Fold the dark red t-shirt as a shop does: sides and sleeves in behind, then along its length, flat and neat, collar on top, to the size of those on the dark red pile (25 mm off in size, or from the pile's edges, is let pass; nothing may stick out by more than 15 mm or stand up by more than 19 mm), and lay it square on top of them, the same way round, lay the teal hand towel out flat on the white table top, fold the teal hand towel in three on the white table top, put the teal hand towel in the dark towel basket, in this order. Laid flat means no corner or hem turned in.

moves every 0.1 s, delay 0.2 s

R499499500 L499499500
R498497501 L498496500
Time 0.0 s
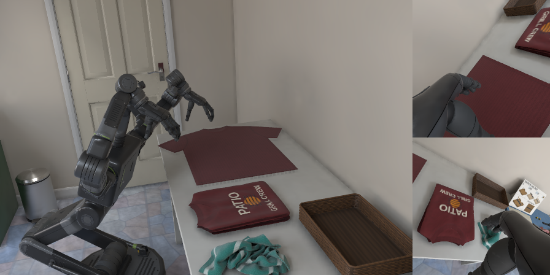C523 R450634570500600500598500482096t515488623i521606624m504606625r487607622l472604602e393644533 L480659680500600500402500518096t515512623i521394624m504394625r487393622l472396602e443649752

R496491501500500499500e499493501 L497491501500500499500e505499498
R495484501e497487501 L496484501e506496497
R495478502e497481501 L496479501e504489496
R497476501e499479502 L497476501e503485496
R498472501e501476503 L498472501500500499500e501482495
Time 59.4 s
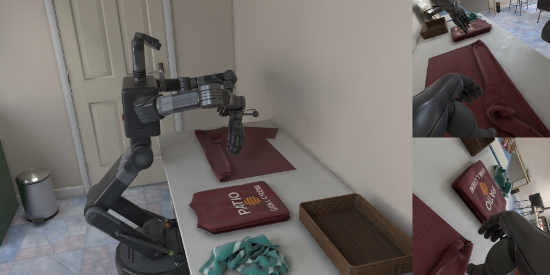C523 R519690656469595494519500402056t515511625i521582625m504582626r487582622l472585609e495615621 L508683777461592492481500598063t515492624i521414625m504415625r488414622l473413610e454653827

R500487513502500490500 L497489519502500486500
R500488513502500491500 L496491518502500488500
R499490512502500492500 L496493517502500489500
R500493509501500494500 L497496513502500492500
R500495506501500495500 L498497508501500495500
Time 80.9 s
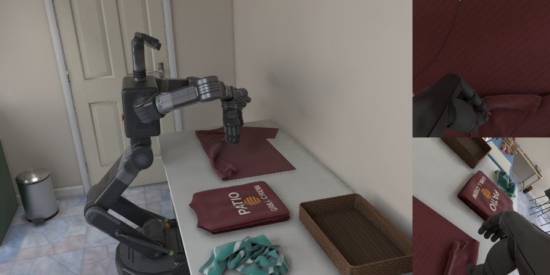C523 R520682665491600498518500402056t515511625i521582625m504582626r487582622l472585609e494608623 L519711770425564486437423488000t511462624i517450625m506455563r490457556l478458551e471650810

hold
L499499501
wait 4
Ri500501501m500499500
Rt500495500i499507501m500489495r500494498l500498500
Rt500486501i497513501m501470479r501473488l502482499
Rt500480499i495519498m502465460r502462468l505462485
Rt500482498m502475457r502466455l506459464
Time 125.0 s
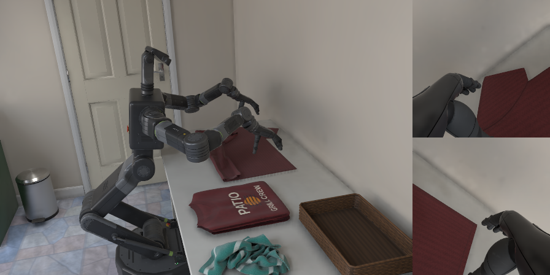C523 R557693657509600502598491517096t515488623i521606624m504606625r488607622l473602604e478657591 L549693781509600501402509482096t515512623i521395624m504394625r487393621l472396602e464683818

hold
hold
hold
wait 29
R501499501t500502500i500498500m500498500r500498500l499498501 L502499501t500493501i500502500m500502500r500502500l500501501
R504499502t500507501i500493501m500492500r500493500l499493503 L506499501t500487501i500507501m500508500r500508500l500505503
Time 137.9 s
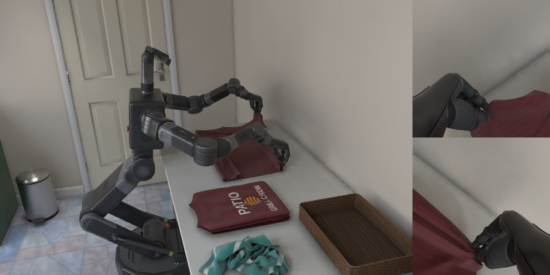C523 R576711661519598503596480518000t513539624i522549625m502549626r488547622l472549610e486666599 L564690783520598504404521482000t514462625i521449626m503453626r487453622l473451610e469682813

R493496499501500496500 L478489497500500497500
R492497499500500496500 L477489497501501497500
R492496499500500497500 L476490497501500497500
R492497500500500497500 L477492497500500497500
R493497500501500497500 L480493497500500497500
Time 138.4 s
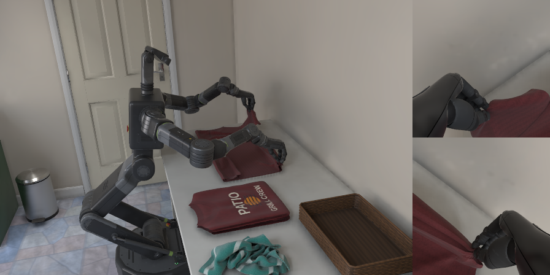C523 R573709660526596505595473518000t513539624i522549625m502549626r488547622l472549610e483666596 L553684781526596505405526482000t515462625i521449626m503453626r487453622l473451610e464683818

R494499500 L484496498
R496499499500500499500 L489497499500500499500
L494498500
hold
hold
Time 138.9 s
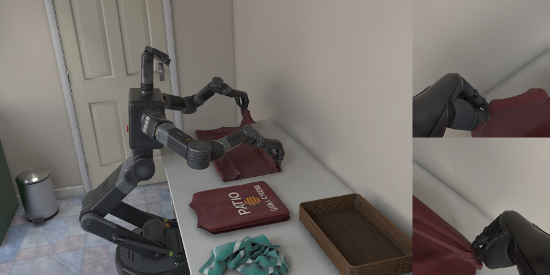C523 R570708660530595506594470518000t513539624i522549625m502549626r488547622l472549610e480666593 L545682780530595505406530482000t515462625i521449626m503452626r487453622l473451610e460685821

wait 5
R500498501 L500499500
R502498501 L501499501 B498500500
R503499501 L503499501 B496500500
R504499501 L504498501 B494500500
R506498501500500499500 L506498502 B492500500
R509498502 L509499502 B490500500
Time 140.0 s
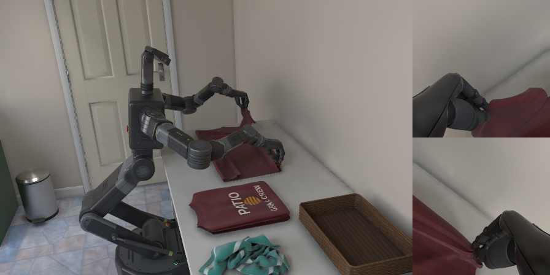C523 R571709660529595505594470517000t513539624i522549625m502549626r488547622l472549610e480666594 L545682780529595505406530482000t515462625i521449626m503452626r487453622l473451610e459685821

R510498503 L510499502 B489500500
R511498503 L511499502 B488500500
R513499502 L513499503 B487500500
R514499503 L514499503 B486500500
R514499503 L514499503 B485500500
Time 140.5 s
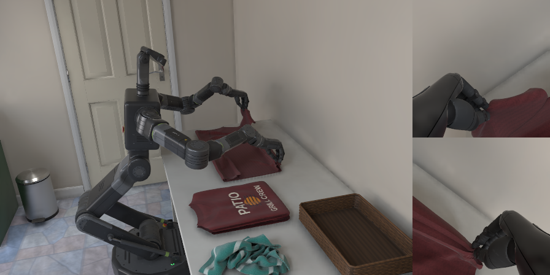C523 R571708660530595506594470517000t513539624i522549625m502549626r488547622l472549610e478667596 L545682780529595505406530482000t515462625i521449626m503452626r487453622l473451610e456684818

R515499503 L515499503e506495497 B484500500
R515498503 L515498503 B483500500
R516498503 L515498504 B483500500
R515498503 L515499503 B484500500
R515499503 L516499503 B484499500
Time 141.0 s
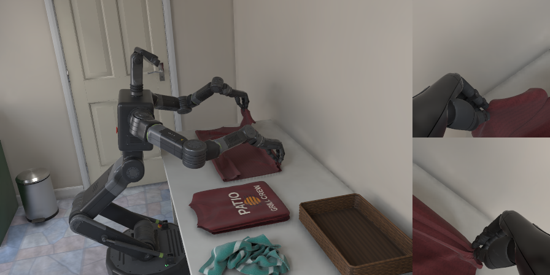C523 R571708660530595506594470518000t513539624i522549625m502549626r488547622l472549610e474668600 L545682780529595505406530482000t515462625i521449626m503452626r487453622l473451610e451681813

R516499503 L516499503 B484499500
R515498502 L514498503 B484500501
R514498503 L513499502 B485500500
R512498503 L511499503500500499500 B487500500
R512499502 L512499503 B488500500
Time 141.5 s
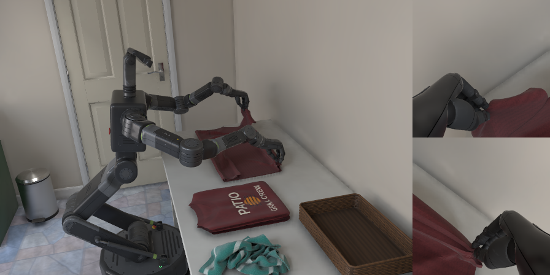C523 R571709660530595506594470518000t513539624i522549625m502549626r488547622l472549610e471668604 L545682780529595505406530482000t515462625i521449626m503452626r487453622l473451610e447680809

R510499502 L511499502 B489500500
R508498502 L508499502 B490500500
R507498502 L506498502 B492500500
R505498502 L504498502 B494500500
R503498501 L504499501 B496500500
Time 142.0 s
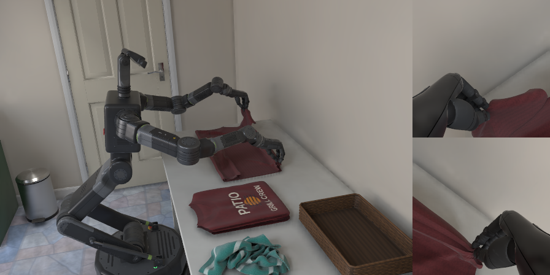C523 R571709660530595505594470517000t513539624i522549625m502549626r488547622l472549610e468668608 L545682780530595505406530482000t515462625i521449626m503452626r487453622l473451610e444678805

R501499500
R500499500
hold
hold
hold
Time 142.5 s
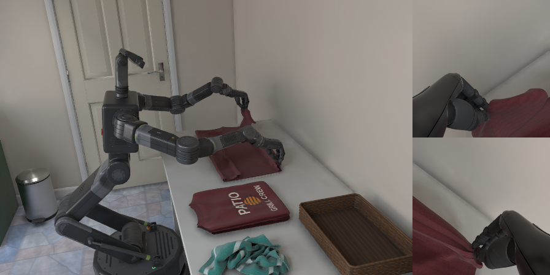C523 R571708660530595506594469517000t513539624i522549625m502549626r488547622l472549610e468667609 L545682780530595505406530482000t515462625i521449626m503452626r487453622l473451610e443678804

hold
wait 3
R498498500500500499500 L496499500500500499500
R496498500 L491499499
R493498500500500498500 L486499498500500498500
R492498500501500497500 L483500498500500497500
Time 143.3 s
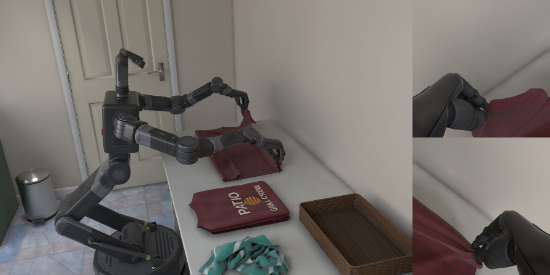C523 R571708660530595506593469517000t513539624i522549625m502549626r488547622l472549610e467668609 L545682780530595505407531482000t515462625i521449626m503452626r487453622l473451610e442678804

R491499499501500497500 L480502497501500497500
R490499499501500496500 L478502496501500497500
R490499499500500496500 L478503497501500496500
R491499499500500496500t506533484i496481491 L478504497500500496500
R491499499501500496500 L479505497500500496500
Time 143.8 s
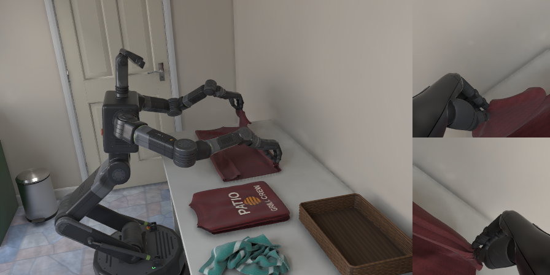C523 R568708659535593507592464517000t513539624i522549625m502549626r488547622l472549610e464669605 L536683778535593507408536483000t515462625i521449626m503452626r487453622l473451610e437683808

R491499499501500496500 L479505497501500497500
R492499500501499497500 L480506497501500497500
R492499499500500497500 L481507498501500497500
R493499499500500497500 L482508498500500497500
R493501500500500497500 L483509498500500498500
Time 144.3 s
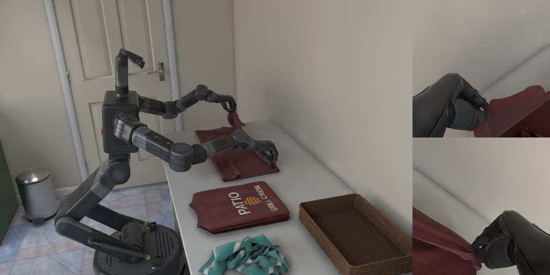C523 R564708659541591508589458517000t513539625i522549625m502549626r488547622l472549610e461671600 L526686776541591508411542483000t515462625i521449626m503452626r487453622l473451610e429689813

R493502500501500498500 L483512498500500498500e486507508
R494502499501500498500 L484514497500500498500
R494503499500500497500 L484516498501501498500
R494502500500500497500 L485516498501501498500
R495503500500500498500 L486516498500500498500
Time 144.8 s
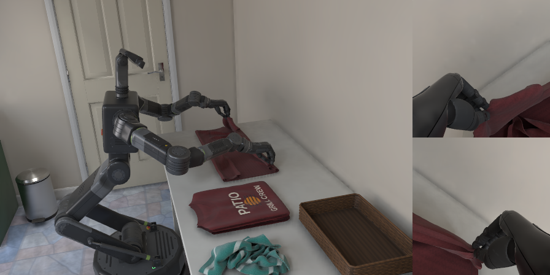C523 R561709658545589509587454516000t513539625i522549625m502549626r488547622l472549610e458674598 L518692775545589508413546483000t515462625i521449626m503452626r487453622l473451610e421694816

R496502500501500498500 L488514498500500498500
R497502499 L492511499500500498500
R497501499500500499500 L494508500
hold
hold
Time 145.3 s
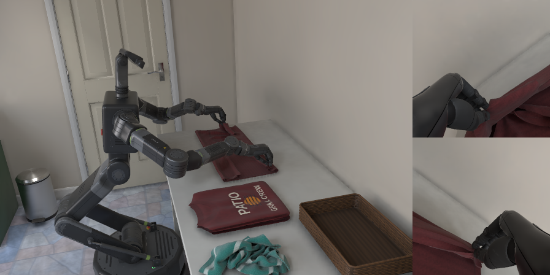C523 R559711658548587510585451516000t513539625i522549625m502549626r488547622l472549610e456676596 L512700773549587509415550484000t515462625i521448626m503452626r487453622l473451610e414698818

R499499501
hold
hold
L499499500
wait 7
R499499500 L498500500
R499500500 L498502500
R498501499 L497505500
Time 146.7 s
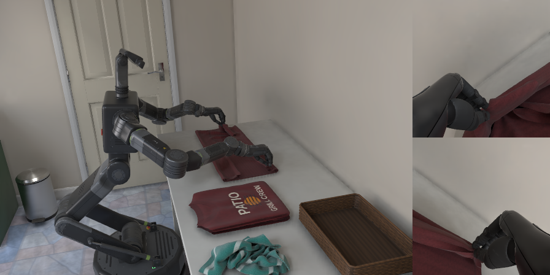C523 R559712658549587509585450516000t513539625i522549625m502549626r488547622l472549610e455676596 L511701773549587509415550484000t515462625i521448626m503452626r487453622l473451610e413699818

R497501499500500501500 L496506500500500501500
R497501499 L495508500
R497501500499500502500 L495509500500500501500
R497503500499500502500 L495510500500500502500
R497502499500500502500 L496509499500500502500
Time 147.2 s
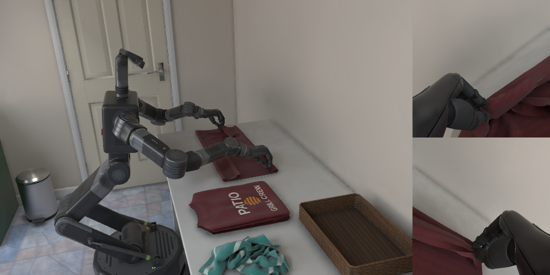C523 R558713657548587509586451516000t513539625i522549625m502549626r488547622l472549610e455676596 L509705773548587509414549484000t515462625i521448626m503452626r487453622l473451610e412700818

R496502499500500502500 L496510499500500503500
R497501499500500502500 L496510499499500503500
R497501500499500503500 L497509500
R497501500 L497507501500500502500
R498500500500500502500 L498505500500500502500
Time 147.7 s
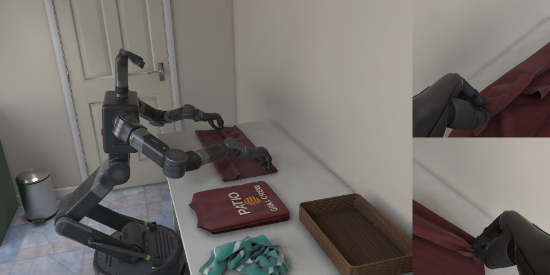C523 R557715657543590508588456516000t513539625i522549625m502549626r488547622l472549610e455675596 L508711773544589508412545484000t515462625i521448626m503452626r487453622l473451610e410702818

R498501499 L498503500
Le501498501
R498499500499500500500 L499500501
hold
hold
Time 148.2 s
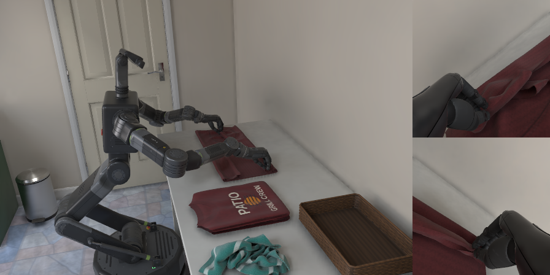C523 R556715656542591508589457516000t513539625i522549625m502549626r488547622l472549610e455675596 L507713773542590508411543483000t515462625i521448626m503452626r487453622l473451610e409702818

hold
R498498500i497482491 L498498500500500501500t504466484m502508495r500499500
R497498500500500501500t505521491i498492496m502497497r500504500l498506501 L497497499t503478490i499510496m502500498r499492501l498494501
R496497500500500502500t503497499i499511501m501513500r498519501l498516501 L496496499500500501500t501503498i500491500m500483501r499482502l497481501
R496497500t503479500i500525500m501526500r499530502l500528500 L496497500499500502500t500521500i500477500m500472502r500473501l499473500
R497496499500500501500t503475500i499524499m501521499r500522501l502522499 L496497500t500525500i499476499m501479500r500481500l501477499
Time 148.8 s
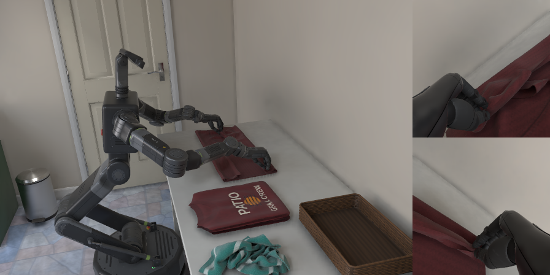C523 R555715656541591508589459517000t512540624i522551626m502551626r488549622l471552610e455675595 L507713772541591508411542484000t515461625i522448626m503451625r487449622l472448610e410701818

R497497499500500502500t501479501m502512499r502509498 L497497500500500502500t500520500m501489498r502491498
R497496500t500492500m501507499r501504498l502505499 L496497500t500507499m501494498r501494498l502495499
R496497500499500501500i500502500m501504500 L496497500500500502500t500501500i500498500
R496497500499500501500 L496497500r500496500
R496497500500500502500l500501500 L497496500499500501500
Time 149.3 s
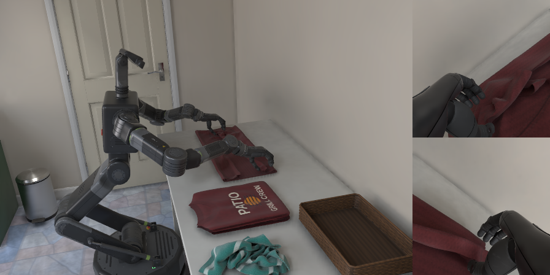C523 R554714656538592507591461517045t515516624i521576625m504575625r488575622l472578609e455673595 L505712772538592508409539483045t515484624i521423625m504425625r488425621l472421609e410701818

R496496500r500501500 L496497500499500502500i500501500
R497496500500500501500 L496497500
R497497500500500501500 L497497500500500501500
R496497500500500502500 L497497499500500501500
R496497500 L496497499500500502500
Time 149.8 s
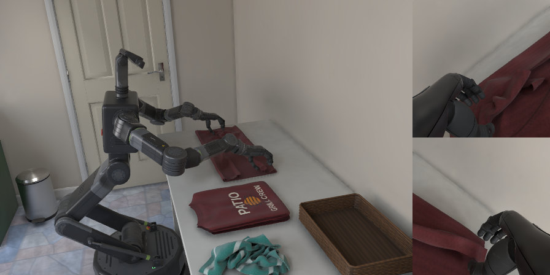C523 R552713656536593507591463517045t515516624i521577625m504577625r488577622l473579609e455672594 L503711772536593506408536483046t515484624i521423626m504423625r488423622l473421609e411700819

R497497500499500501500 L496497500
R498498500499500501500
hold
hold
R499496500500500501500 L499494501500501502500
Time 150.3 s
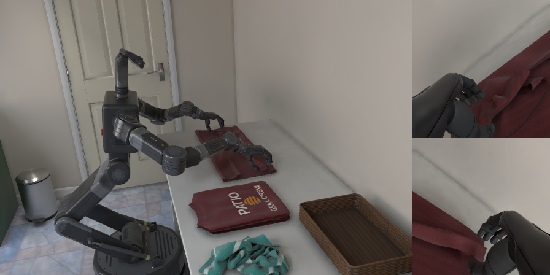C523 R551713656534594506592466517045t515516624i521577625m504577625r488577622l473579609e455671594 L502710772534594506408534483046t515484624i521423626m504423625r488423622l473421609e411699819

R499492500500501502500 L498489503500504503500
R499487500500502504500 L498482505501507504500
R499483501500503505500 L498478507502509505500
R500481501500504506500 L498474508502511507500
R500481501500505507500 L497473509502513507500
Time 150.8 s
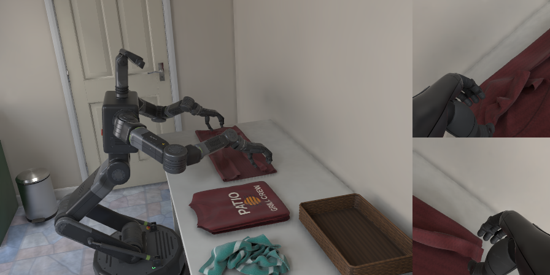C523 R551709656530595506594470516045t515516624i521577625m504577625r488577622l473579609e456669594 L502705773530595505405530490046t515484624i521423626m504423625r488423622l473421609e412696821

R500482501501506507500 L498475509502514506500
R499484502501508505500 L498479510502515505500
R499486503501510504500 L498482510501515504500
R500486503500512503500 L498483510501515503500
R500486503500512503500 L499483510501515503500e498484507
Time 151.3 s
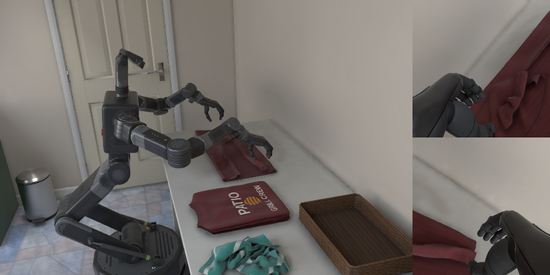C523 R551701656520598504598480504045t515516624i521577625m504577625r488577622l473579609e460665597 L500693777519598503403519515046t515484624i521423626m504423625r488423622l473421609e414686826

R499487504501512502500 L499484511501516503500
R499488505501512502500 L499484511501516502500
R499489506501513503500 L500485511501516502500
R500488507500512503500 L501485511501515502500
R500489507500512503500 L501486511501515503500
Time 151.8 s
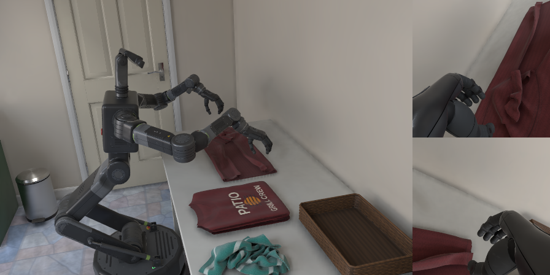C523 R551695658515599501597485482045t515516624i521577625m504577625r488577622l473579609e465662603 L500685783515599500410514542046t515484624i521423626m504423625r488423622l473421609e413678829

R500489508501512502500 L501487511501516502500
R500489509501512502500 L501487511501516502500
R499490510501513503500 L501488511501516502500
R499491510501512503500 L501488511502515502500
R500492511501512503500 L502490512502515503500
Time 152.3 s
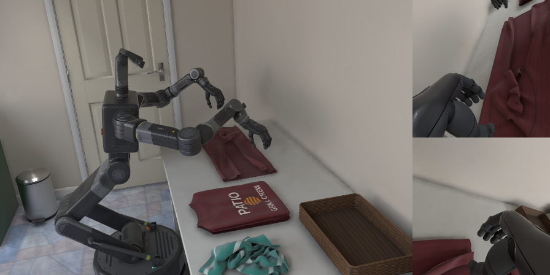C523 R551690662510599500591490461045t515516624i521577625m504577625r488577622l473579609e470659612 L501679789510599498425509566046t515484624i521423626m504423625r488423622l473421609e417674829

R500492511500512502500 L503491512502515503500
R500493512500512502500 L503492512501516503500
R500494512501512503500 L503493512501516502500
R500494513501513503500e509489527 L504493512502515502500
R499495513501512503500e508486525 L504494512502515502500
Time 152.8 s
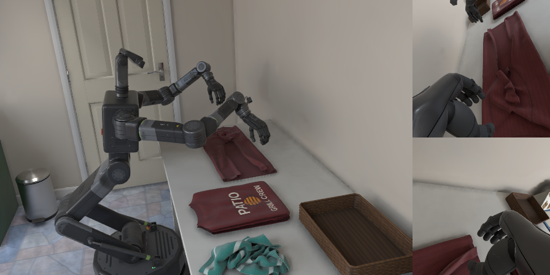C523 R551686669505600499581495441045t515516624i521577625m504577625r488577622l473579609e476656624 L502674796505600498446504584046t515484624i521423626m504423625r488423622l473421609e424668826

R500496512501511502500e506488524 L504495510501514502500
R500497510501510502500 L503497509501512502500
R500498508500507501500 L502498507501509502500
R499499505500504501500 L501499505501506501500
R499499502 L500498502501503500500
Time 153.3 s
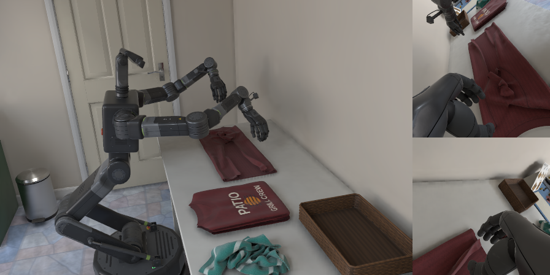C523 R551685675500600500567500426045t515516624i521577625m504577625r488577622l473579609e479651636 L504673802500600499469501595046t515484624i521423626m504423625r488423622l473421609e433661820

R499499500500501500500
hold
L499499498500500500500
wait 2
L500498498
R499499498
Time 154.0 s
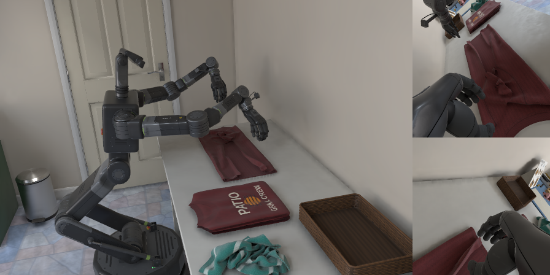C523 R551685676500600500565500424045t515516624i521577625m504577625r488577622l473579609e479650640 L505673803500600499473500596046t515484624i521423626m504423625r488423622l473421609e435660819

L500499498
L499499498
hold
hold
R500499497501498500500t500505500i500496500m500495500r500495500l500496500
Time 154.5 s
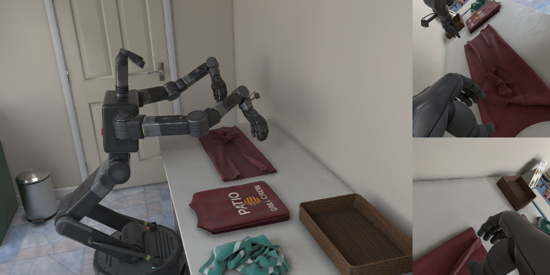C523 R551685676500600500565500424045t515516624i521577625m504577625r488577622l473579609e479650639 L505673802500600499473500596046t515484624i521423626m504423625r488423622l473421609e435659818

R502499495501496501500t500511500i500490500m500489500r500489500l500490500
R504500492501494502500t500512500i500489500m500488500r500488500l500489500
R505500490501492502500t500511500i500489500m500488500r500488500l500489500
R506501488501489502500t500510500i500490500m500495500r500494500l500492500
R507502487501488502500t500503500i500495500m500494500r500494500
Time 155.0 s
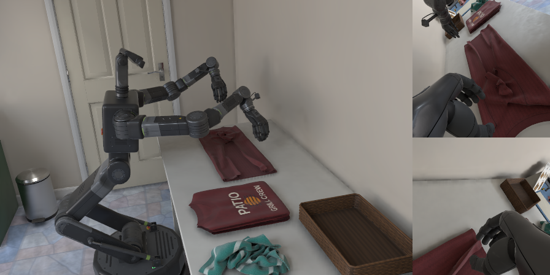C523 R553685674498600501570502429025t515527624i521567625m504566626r488566622l473569609e479650638 L505673802500600499473500596046t515484624i521423626m504423625r488423622l473421609e435659819

R507503487501487503500t500504500i500496500l500496500
R506504487501487503500t500503499m500498499
R506505488501487503500t501510497i500495499m500497499
R506506488502487503500t500501500i500499500m500499500
R505507490502487503500t500505499i500497499m500498500
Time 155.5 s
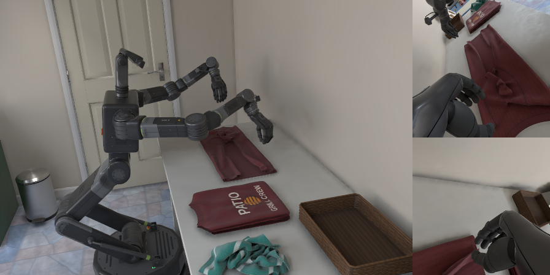C523 R557687668492600501584507446009t516535624i521559625m504559625r488559622l472561609e478651632 L505673802500600499473500596046t515484624i521423626m504423625r488423622l473421609e435659819

R504507490501488502500t499496501i500502500m500501500
R504508490501488502500
R504508491501487503500i500502501
R504509491501487503500
R503509492502488503500
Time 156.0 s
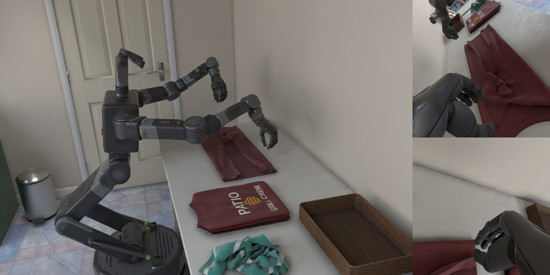C523 R560692663487599501594513468007t515536624i521558625m504558625r488559622l472561609e477653627 L505673802500600499473500596046t515484624i521423626m504423625r488423622l473421609e435659819

R503510493502488503500
R503511494501487502500
R502511495501487502500
R501511495501487503500
R501511495502487503500
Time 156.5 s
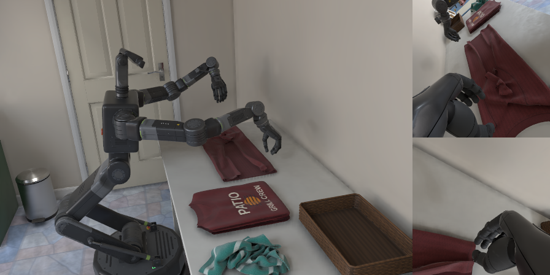C523 R562697659481598499598519491008t515535624i521558626m504558625r488559622l472561609e476655627 L505673802500600500473500596046t515484624i521423626m504423625r488423622l473421609e435659819

R501512496501487503500
R500512496501488502500
R499512498501489502500
R499513498501493502500
R499514499
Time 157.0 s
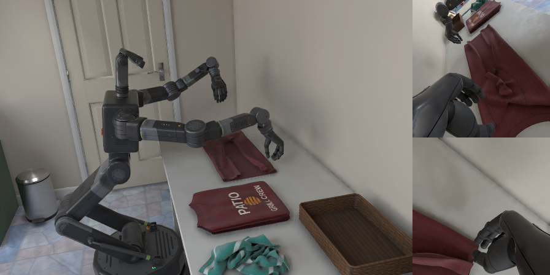C523 R563704657476597496596524513008t515535624i521558626m504558625r488559622l472561609e477657628 L505673802500600500473500596046t515484624i521423626m504423625r488423622l473421609e435659819

R498517498
R497518497
R497518498
R497515498
R497512499
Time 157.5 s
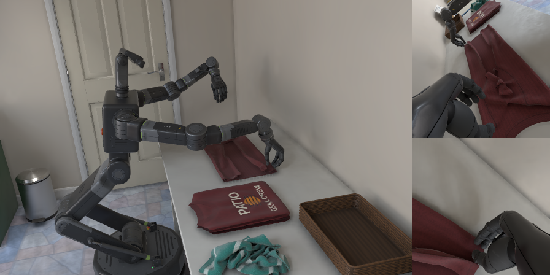C523 R562713656475597496595525518008t515535624i521558626m504558625r488559622l472561609e477661629 L505673802500600499473500596046t515484624i521423626m504423625r488423622l473421609e435659819

R498508499
hold
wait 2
Rm500500501
hold
R498499501
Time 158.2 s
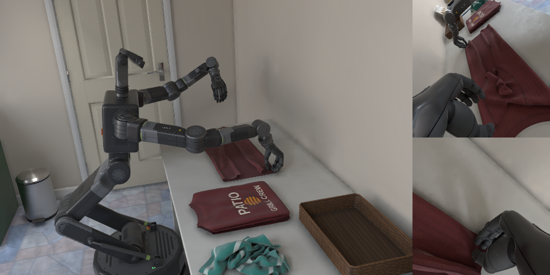C523 R562718656475597496595525518008t515535624i521558625m504558625r488559622l472561609e476664629 L505673802500600500473500596046t515484624i521423626m504423625r488423622l473421609e435659819

hold
R498500500m499501500
Ri501501500
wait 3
Ri500501500
Rm501501501
hold
Rt500501500i499500500m501500500r500496500l500496500
R498500500t501506498i499497499m500498499r500494500l500494500
Rt501507498
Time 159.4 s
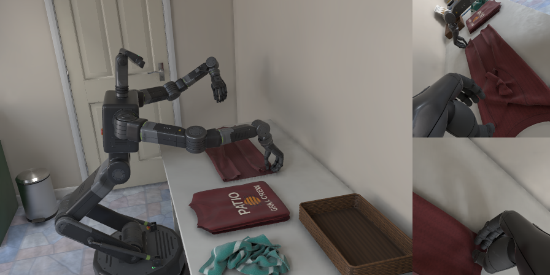C523 R562718656475597496595525518008t515535624i521558625m504558625r488559622l472561609e476664629 L505673802500600499473500596046t515484624i521423626m504423625r488423622l473421609e435659819

hold
Ri500498500
Ri500499500
R499500499
Rt500499500l500499500
Rt499498501i500501500r500499500
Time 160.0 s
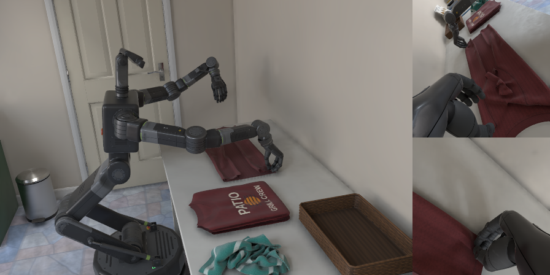C523 R562718656475597496595525518000t516542622i521555624m504556624r488553622l472555609e476664628 L505673802500600499473500596046t515484624i521423626m504423625r488423622l473421609e435659819

Rt499497502m500501501
Ri500502501
Rt500498501
Ri500501501m500500501r500499500l500499500
R498500500500500499500t500498500i501502501m500501501r500501500l500501500
R496500499501500496500t500486502i501514503m499514503r499514503l497513503
R494500499501500494500t500469502i501531503m500528503r499534502l498532501
R494500498501500494500t500462500i500537501m500539501r500537500l500536498
R495502498501500495500i500533499m500534499
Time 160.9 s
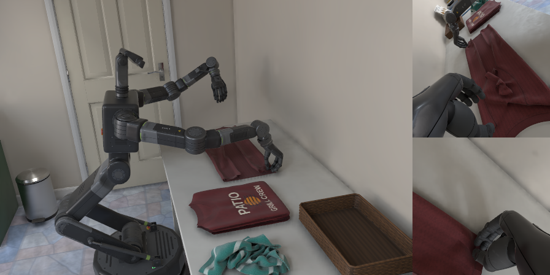C523 R561718656479598496596521518014t515531625i521559626m504560625r487560624l470562612e474666623 L505673802500600499473500596046t515484624i521423626m504423625r488423622l473421609e435659818

R495505498500500497500t500484498i500529495m500526497r501512498l503511497
R495506498500500498500i500521495m500519497r500508498l502508497
R495505498500500498500t500498500i499516496m501514498r500506499l501507497
R495503497m501511499
R495501498501500499500i500501499
